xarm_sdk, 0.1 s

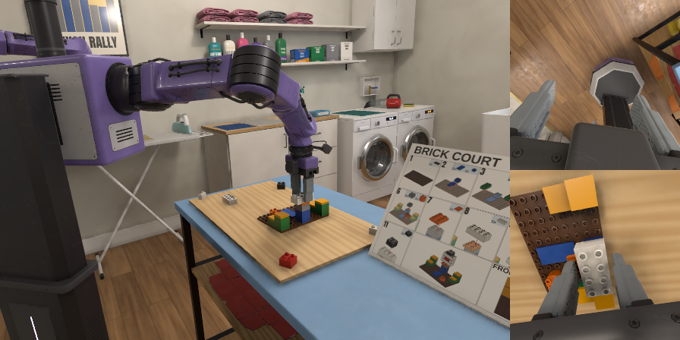R 279 -571 101, 0 0 -100, -68 -73 0, 42. L 478 293 387, 0 0 -100, 0 -100 0, 94. Camera -642 -679 444, 93 25 -27, 24 -97 -6
right.set_servo_cartesian([279.1, -570.8, 100.9, -180.0, 0.0, -42.9])
right.set_gripper_position(379)
left.set_servo_cartesian([478.3, 292.5, 387.0, -180.0, 0.0, 0.0])
left.set_gripper_position(850)

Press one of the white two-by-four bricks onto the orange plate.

right.set_servo_cartesian([279.4, -570.9, 100.4, -179.8, 0.0, -42.7])
right.set_gripper_position(412)
left.set_servo_cartesian([478.5, 292.4, 386.8, -180.0, 0.0, 0.0])
